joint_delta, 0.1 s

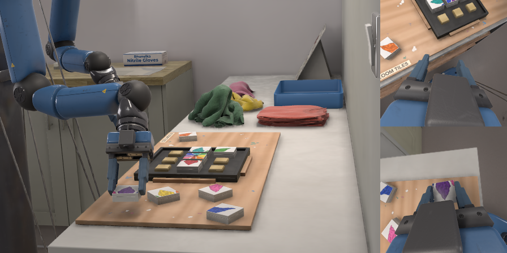R joints 20 1 96 -37 -79 66, 440 -484 67, 7 -66 -75, -99 -11 0, 53. L joints -46 -39 130 -7 -48 10, 284 34 98, 54 -43 -72, -62 -78 0, 70. Torso joints 751. Base. Camera 842 -1639 459, -21 95 -22, 98 21 -5

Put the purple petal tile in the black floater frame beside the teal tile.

R479465556513514448491 L500499500500500500500 B500500500
